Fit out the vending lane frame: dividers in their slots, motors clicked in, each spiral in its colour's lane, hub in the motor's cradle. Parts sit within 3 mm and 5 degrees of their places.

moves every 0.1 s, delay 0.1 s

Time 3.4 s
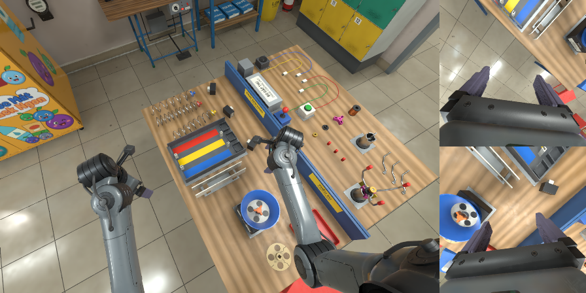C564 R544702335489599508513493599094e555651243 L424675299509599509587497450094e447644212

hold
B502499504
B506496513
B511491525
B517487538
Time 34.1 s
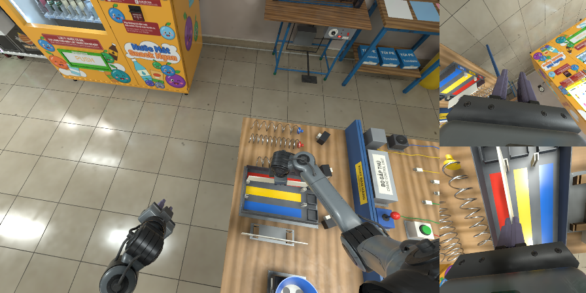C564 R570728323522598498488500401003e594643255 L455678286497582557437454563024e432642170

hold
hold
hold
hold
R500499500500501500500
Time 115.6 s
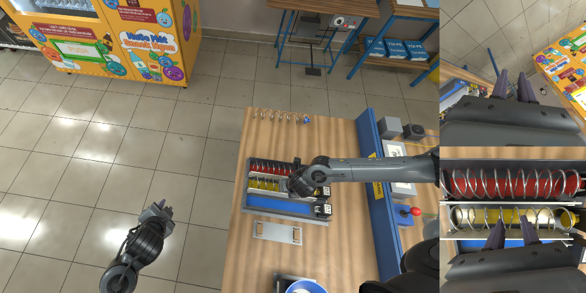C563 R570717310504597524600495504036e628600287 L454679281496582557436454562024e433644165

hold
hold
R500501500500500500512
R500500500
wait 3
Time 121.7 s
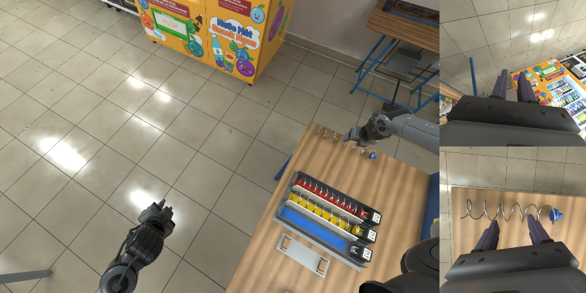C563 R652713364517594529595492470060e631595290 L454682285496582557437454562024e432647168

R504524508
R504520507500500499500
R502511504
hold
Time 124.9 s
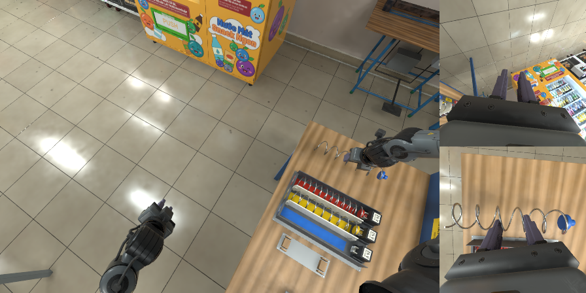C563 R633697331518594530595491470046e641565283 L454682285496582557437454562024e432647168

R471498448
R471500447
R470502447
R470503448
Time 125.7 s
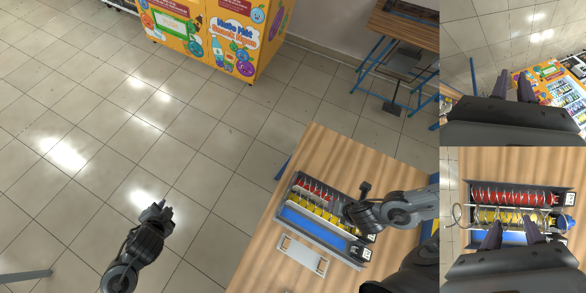C563 R607699285518594530595491470046e642569282 L454683285496582557437454562024e432647168

R478522461
R486529475
R494526488
R498518496
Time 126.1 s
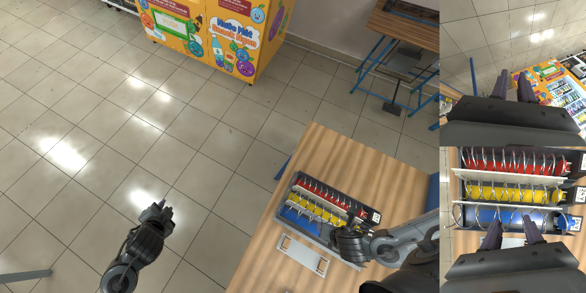C563 R599710270518594529595491470046e641589279 L454683285496582557437454562024e432647168

R500509500
hold
hold
R500502501
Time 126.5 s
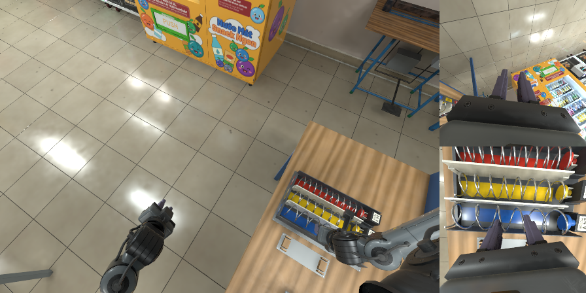C563 R599713269518594529595491470046e640594278 L454683285496582557437454562024e432647168

R501505500
R501507499499500500500
R502508499
R501510500
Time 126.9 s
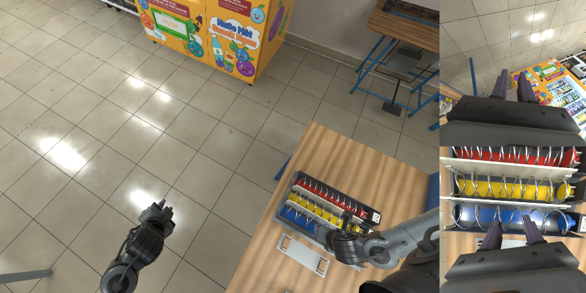C563 R599716269518594529595491470046e640595277 L454683285496582557437454562024e432647168

R501511499
R500510500
R500506500
R500503500
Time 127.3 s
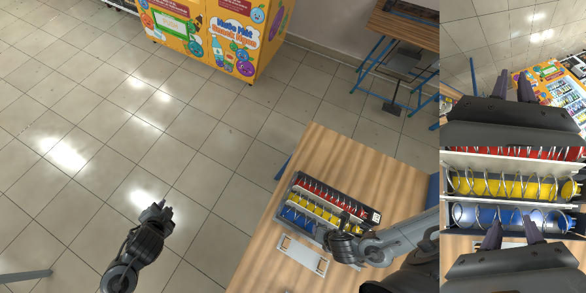C563 R599720269518594529595491470046e639598277 L454683285496582557437454562024e432647168

hold
hold
hold
R500500500500500500512
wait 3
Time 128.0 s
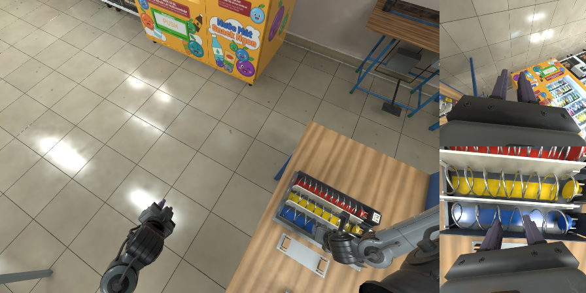C563 R599721269518594529595491470046e639598277 L454683285496582557437454562024e432647168

hold
hold
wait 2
R499485499
R500469499
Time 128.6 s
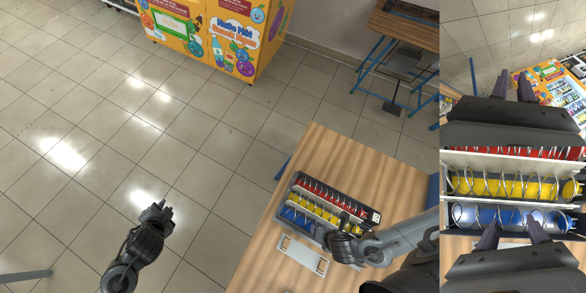C563 R599721269518594529595491470058e639598277 L454683285496582557437454562024e432647168

R507459504
R513456510
R520458517
R523461520
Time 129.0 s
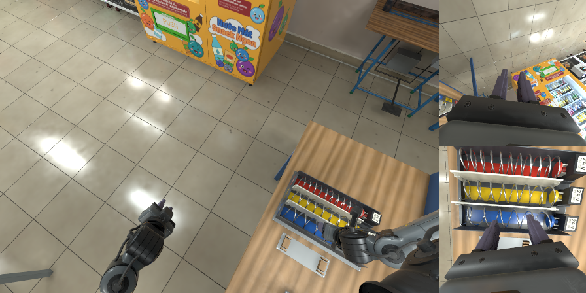C563 R602704271518594529595491470058e642583279 L454683285496582557437454562024e432647168

R519468516
R512476510
R506487505
hold
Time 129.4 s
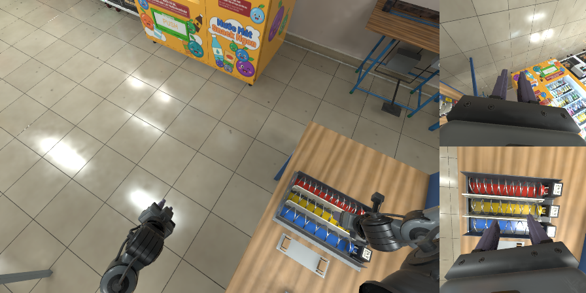C563 R610690277518594529595491470058e642562281 L454683285496582557437454562024e432647168

R500500500
hold
hold
hold
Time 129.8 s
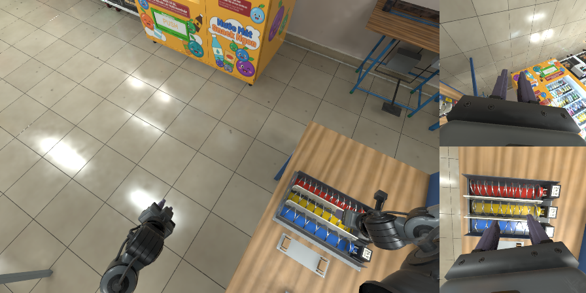C563 R610689278518594529595491470058e642560281 L454683285496582557437454562024e432647168

hold
hold
hold
hold
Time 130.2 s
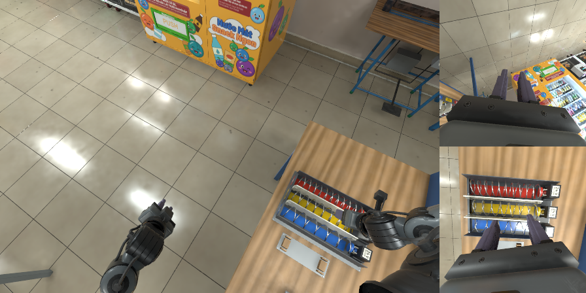C563 R610689278518594529595491470058e642560281 L454683285496582557437454562024e432647168

hold
hold
hold
hold
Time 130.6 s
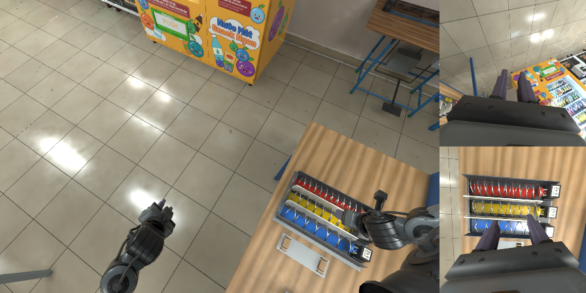C563 R610689278518594529595491470058e642560281 L454683285496582557437454562024e432647168

done
